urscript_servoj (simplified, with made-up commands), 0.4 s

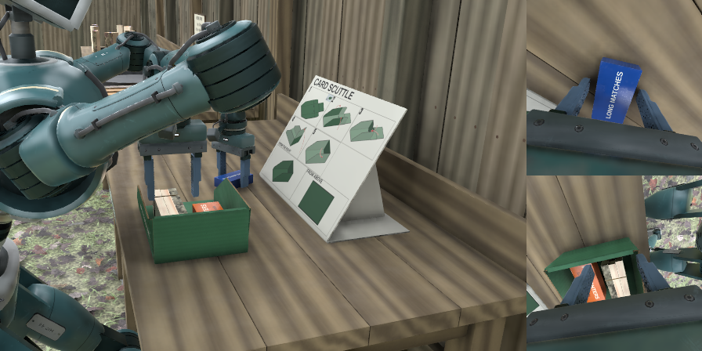R joints 122 36 -97 138 -63 80 9, 250 -101 138, -1 0 -100, -100 2 1, 65. L joints 109 50 -120 102 -81 72 -106, 464 258 18, 1 -1 -100, -45 89 -1, 72. Torso joints 259. Base. Camera 103 -971 474, 32 89 -33, 94 -33 3
right: servoj([2.1323, 0.6365, -1.6981, 2.4090, -1.1007, 1.3898, 0.1524])
right: rq_move(104)
left: servoj([1.9001, 0.8786, -2.1019, 1.7804, -1.4147, 1.2535, -1.8553])
left: rq_move(88)
set_torso([0.259])
set_base([0.000, 0.000, 0.0000])

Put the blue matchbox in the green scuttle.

left: rq_move(147)
